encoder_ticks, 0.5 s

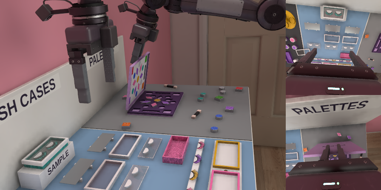R joints 4 4 2 100 -36 -83 35, 531 -213 157, 34 0 -94, 0 -100 0, 24. L joints 93 43 -112 100 -70 -1 146, 470 201 208, 0 0 -100, 0 -100 0, 110. Torso joints 886. Base. Camera 212 715 391, 29 -89 -35, -96 -29 -7
2098,2091,2074,3187,1638,1104,2441,24,3108,2535,773,3184,1253,2036,3714,110,886,0,0,2048

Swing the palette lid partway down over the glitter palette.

1948,2134,2054,3289,1656,1161,2469,24,3108,2534,773,3182,1253,2037,3713,110,886,0,0,2048
